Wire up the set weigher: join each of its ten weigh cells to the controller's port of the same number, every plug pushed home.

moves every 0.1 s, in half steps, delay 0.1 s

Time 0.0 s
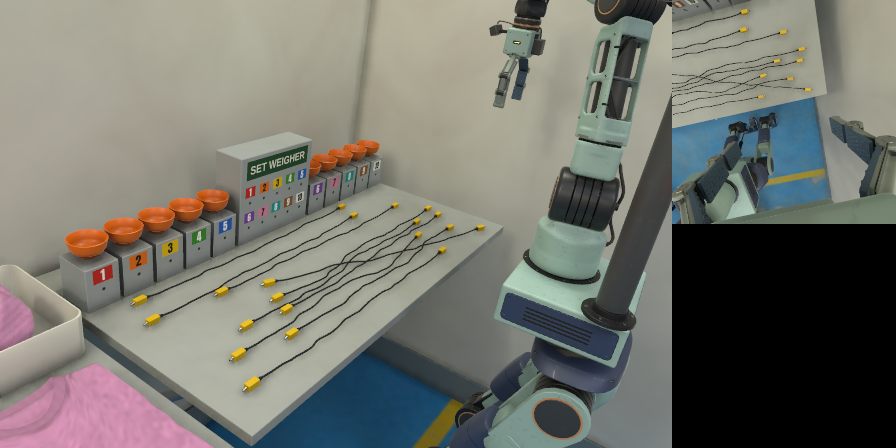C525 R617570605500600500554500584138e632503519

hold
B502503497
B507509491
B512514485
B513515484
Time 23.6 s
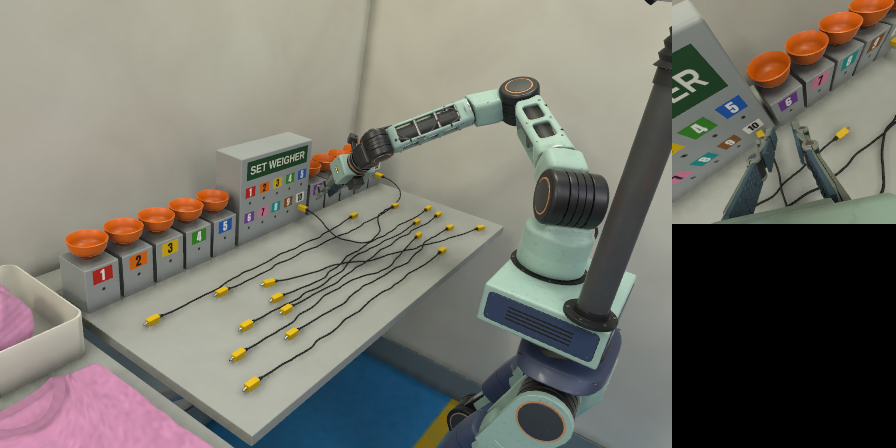C525 R510648618464571561587501550028e615564580

R524502514502536500500
R524504514500536500500
R525504518500536500500
R523504517500536498500e467514498
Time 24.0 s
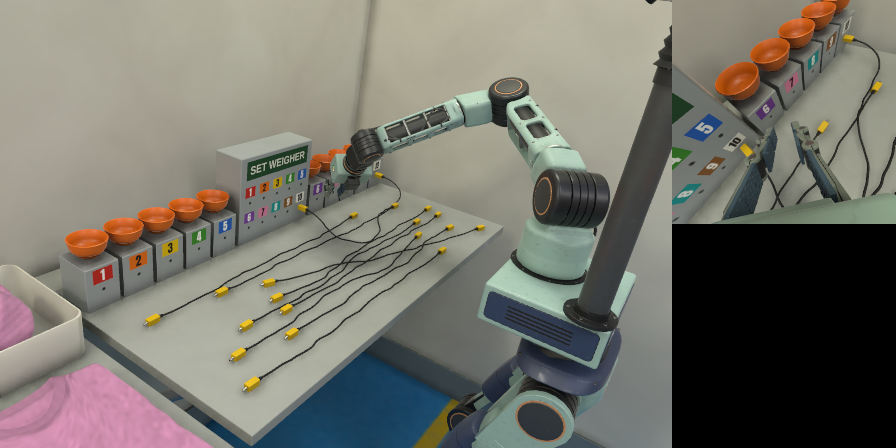C525 R516649622485571569598500521028e607566580

R525506516500536498500e467516498
R525508518502536500500e468516498
R528508520502536500500e468518498
R528512520500536500500e470518497
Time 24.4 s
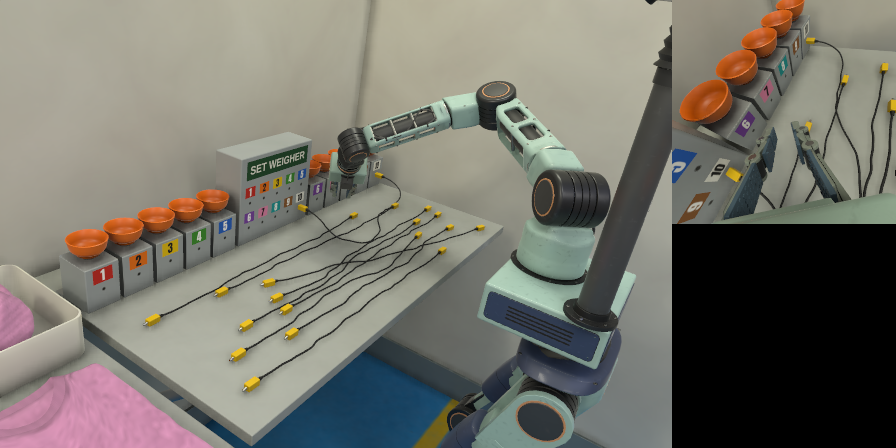C525 R521649626502571571600500497028e602568579

R528516522500536500500e470522497
R530524521500536500500e473530499
R529530517500532500500
R522536513501520498500
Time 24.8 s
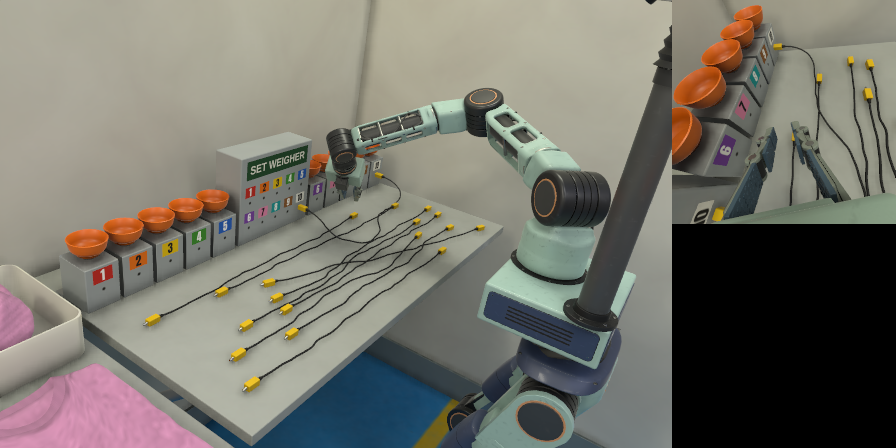C525 R527653630520571567596500471028e595573579

R510534508
R503520503
hold
hold
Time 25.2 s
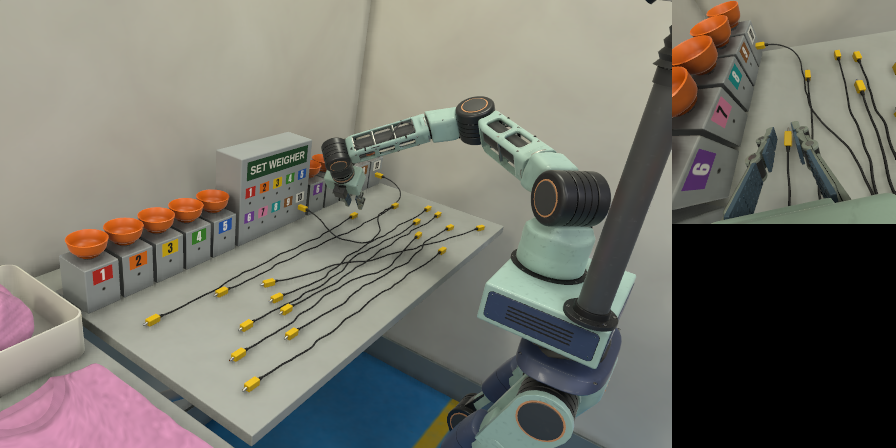C525 R531659632527570566593500462028e592578579

R501516498
R502532500500502500500
R502534500
R500522500500502502500e500520502
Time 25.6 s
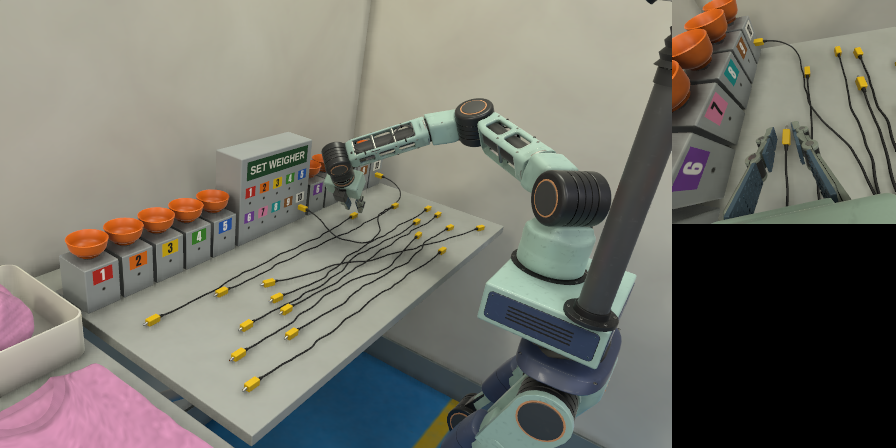C525 R531664632528570565592500462028e591581579

R502514500
R500510502
R500506500
hold
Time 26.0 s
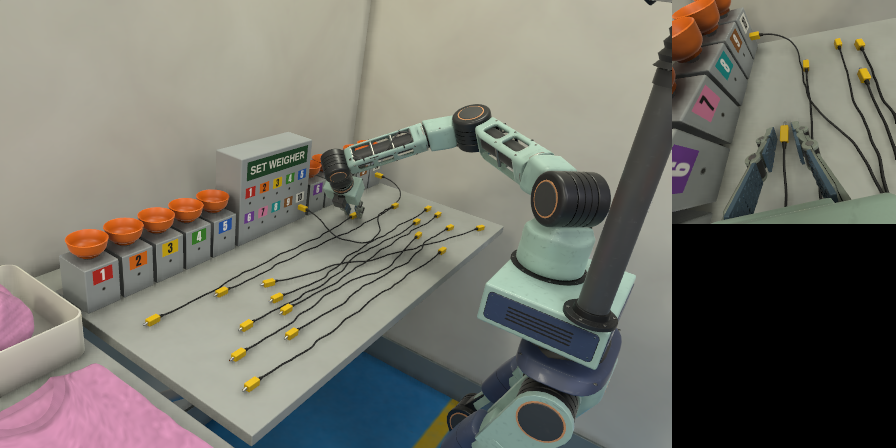C525 R531667632527570565592500461028e592583579

R500500500
R500498500500500500472
hold
R500500500
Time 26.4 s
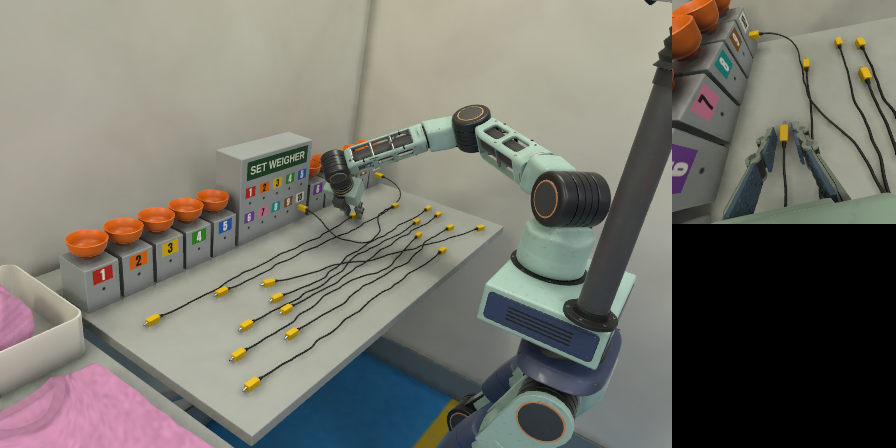C525 R531667632527570565592500461026e592583579

hold
hold
hold
hold
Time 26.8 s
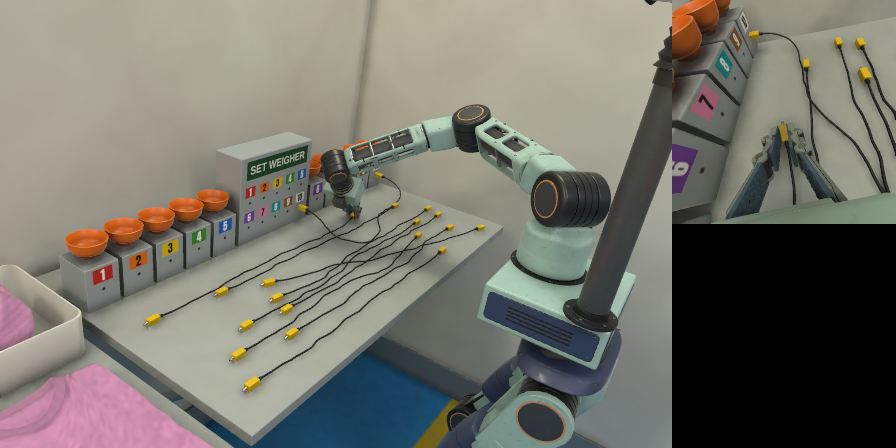C525 R531667632527570565592500461013e592583579

hold
R503486505
R507472513500498500500
R516460523498488500500
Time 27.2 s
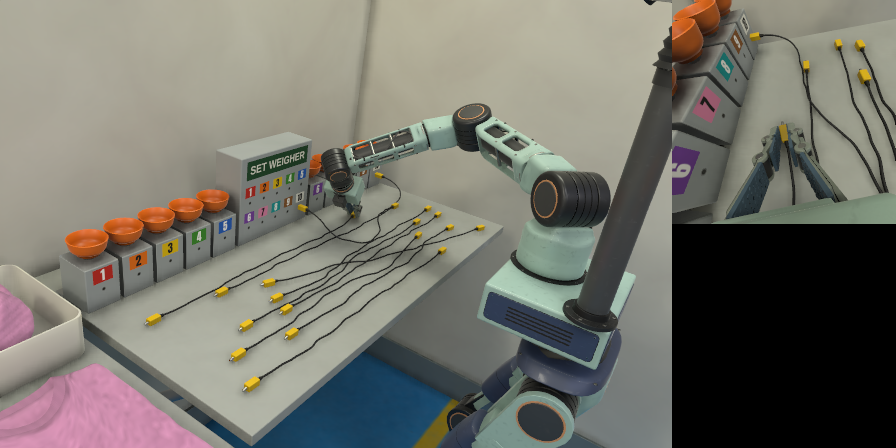C525 R531665633527570566592500461013e592582579

R520460530498476500500
R525464535500468500500e575464512
R526474537500464500500
R526484539500464500500
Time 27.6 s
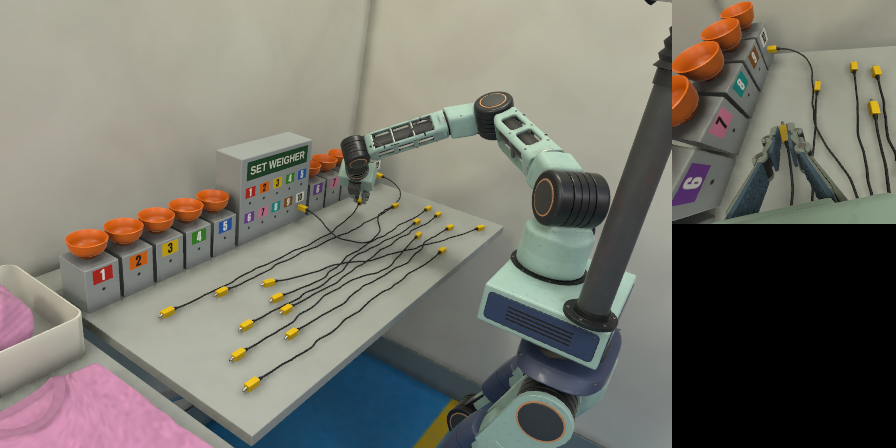C525 R537657640512571570598500483013e608573582

R527488541500462500500
R526492539500462500500
R526496537500462500500e578488497
R526498537500462502500e579494494
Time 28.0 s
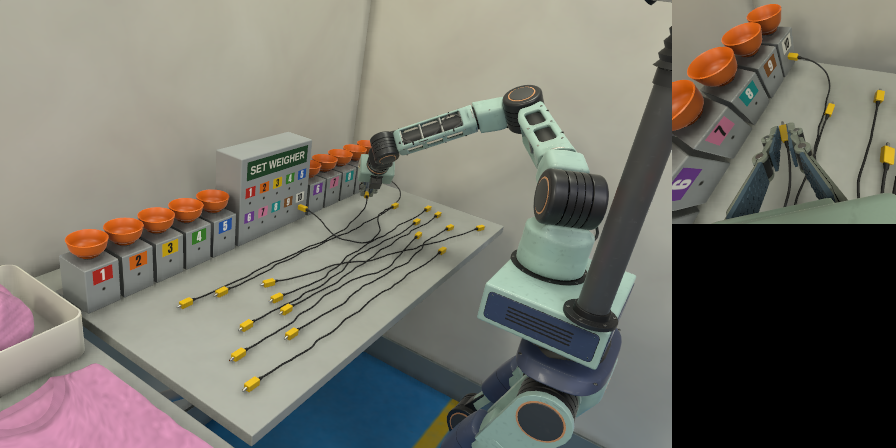C525 R543655649493571570599499511013e625568581

R524500535499462502500e572496492
R524500537500464500500e563496490
R524500537500464500500
R522502538500462500500
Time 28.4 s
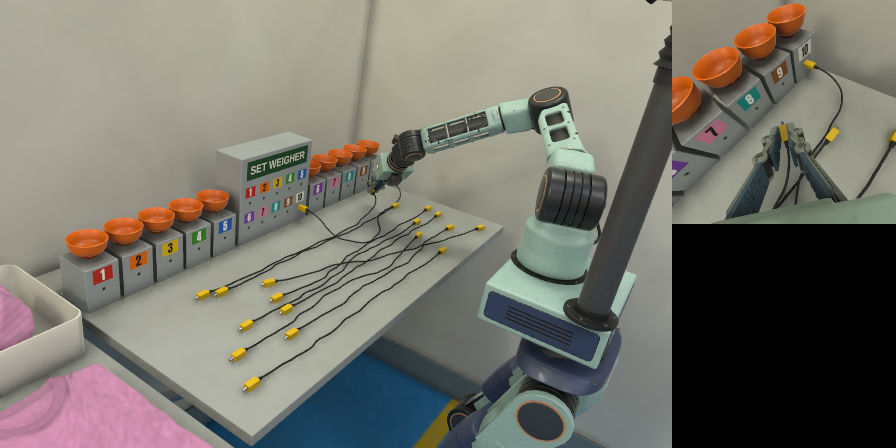C525 R547655656476571566594500535013e635567580

R522504538498462500500
R520504538498466500500
R518504537500468500500
R513502536502470500500e506510500
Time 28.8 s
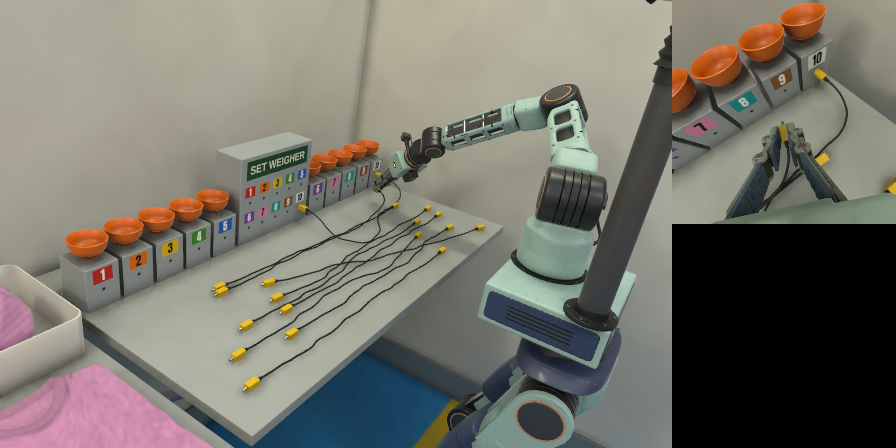C525 R552656664459572556581500558013e642565578

R510500539502474501500e524548506
R509500537500476502500
R502502539502476500500
R494502549502472500500
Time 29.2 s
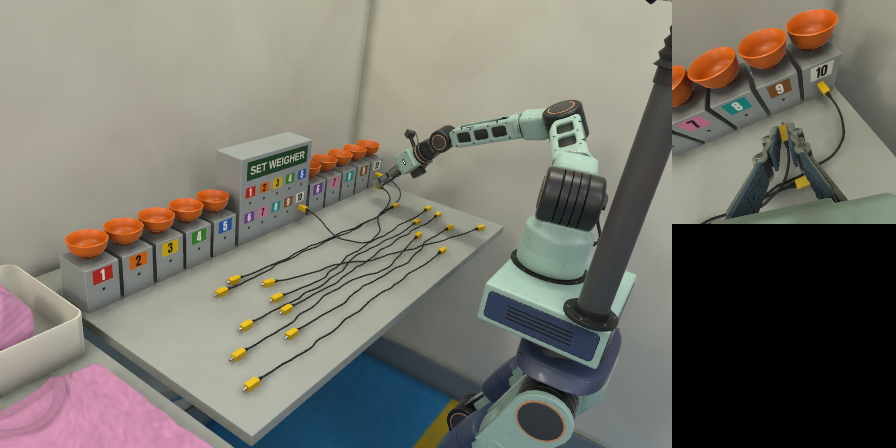C525 R554656672449571548568501573013e646574579

R486506549502476500500
R480508536502488500500
R481504521
R490500509502500500500
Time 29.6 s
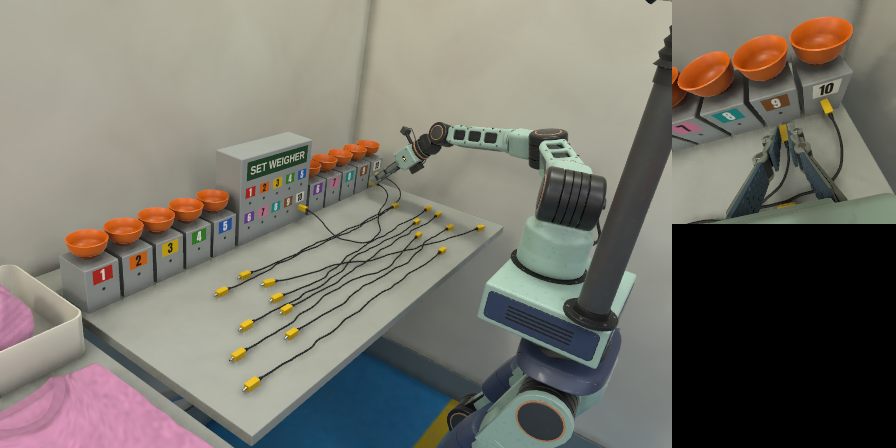C525 R551657681442571540558501582013e641591582

hold
hold
R500500500
R497500503
R489502505500502500500
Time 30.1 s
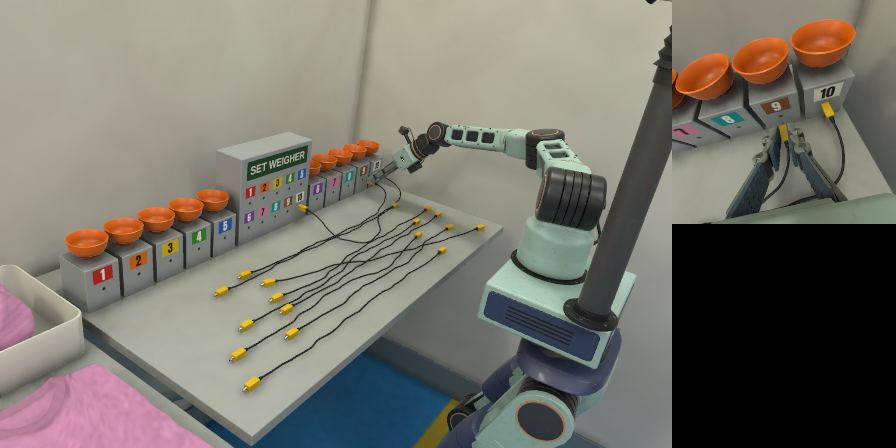C525 R550657682442571541558500582013e639592582

R484502508
R481502513
R477500514
R469500516
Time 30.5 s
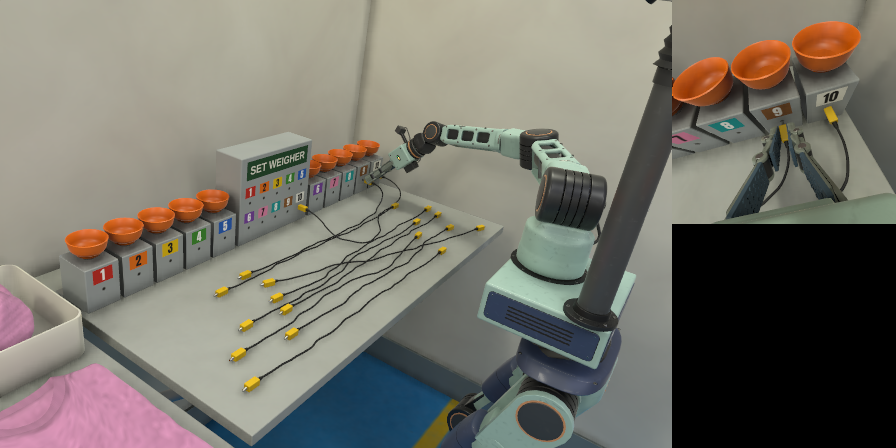C525 R547657683443571541558500581013e635592583

R467500517
R469502514
R480500509
R493500504
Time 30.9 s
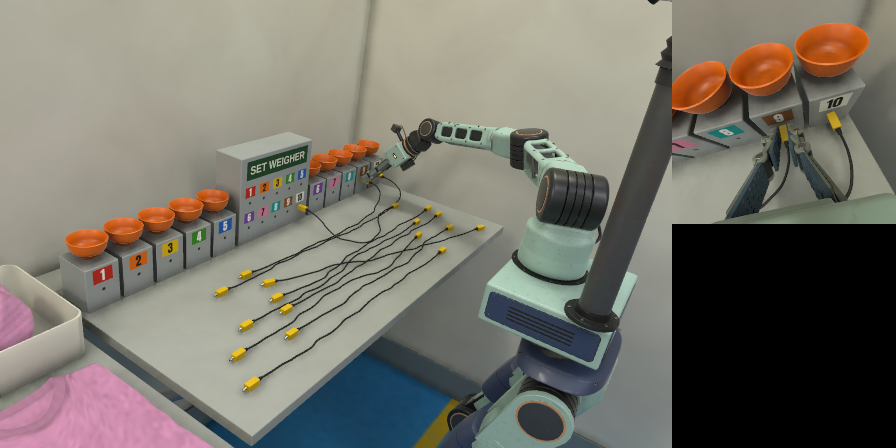C525 R545657685444573540559500581013e629593584

R500500500
hold
R498500500
hold
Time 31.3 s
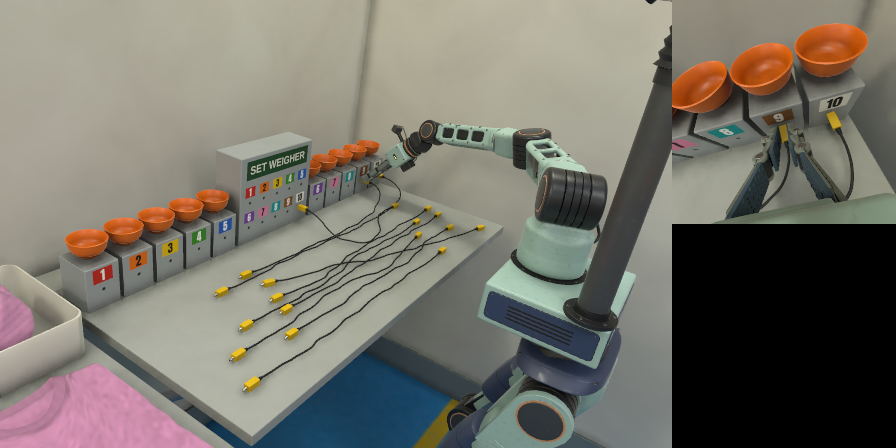C525 R545657685443571541559500581013e632592583

hold
R498500500500500500515
hold
R498500500
hold
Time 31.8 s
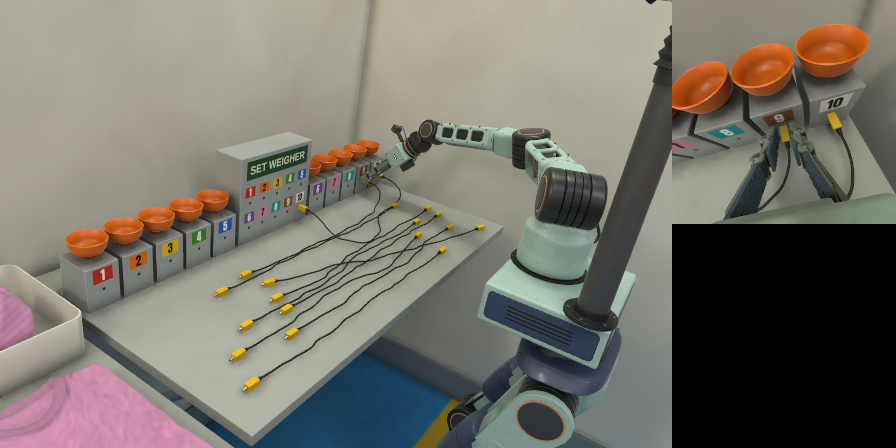C525 R545657685443572541559500581025e631592583

hold
hold
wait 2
R504486491e515496500
R503474481e531482494
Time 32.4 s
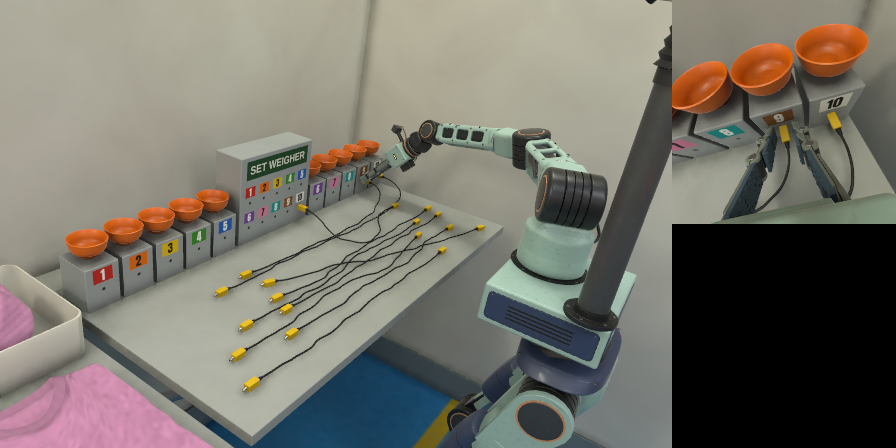C525 R545657685443571541559500581028e631593583

R496466462e539460492
R485470442
R474476422500496500500
R464482410498490500500
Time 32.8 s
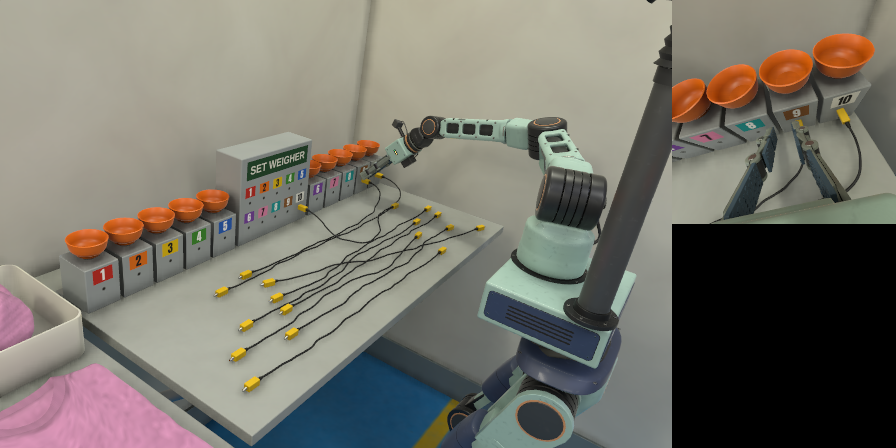C525 R542650672443571541558499581028e641581581

R457486406498484500500
R453490405498480500500e516478492
R453496405500476500500e517496494
R451496407500474500500
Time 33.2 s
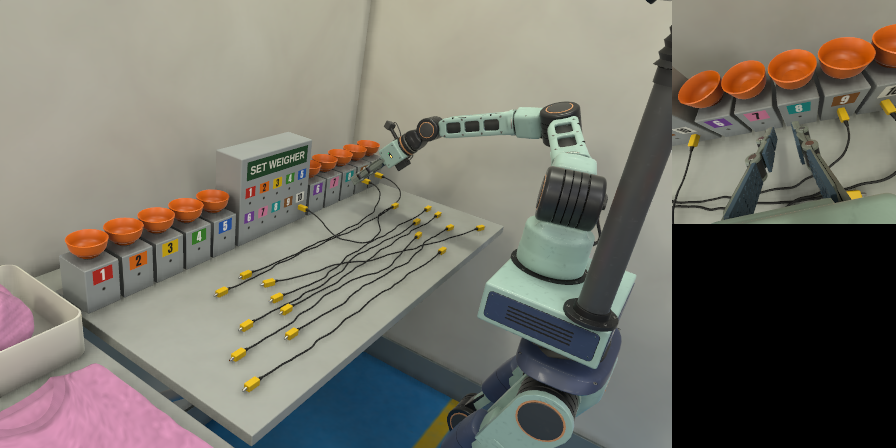C525 R534648654439571534549500587028e644575580

R449496408498472500500
R447498404498468500500
R449500408499468502500e501524504
R448500408499468502500e497528505
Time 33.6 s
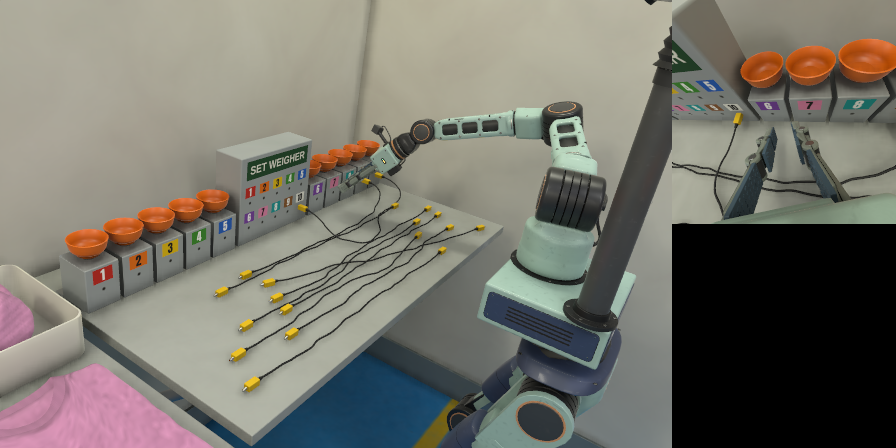C525 R523648634433571520529500596028e645574579

R448500408500468500500e489528507
R448500410500466500500
R448502410500466500500
R448504410498466500500
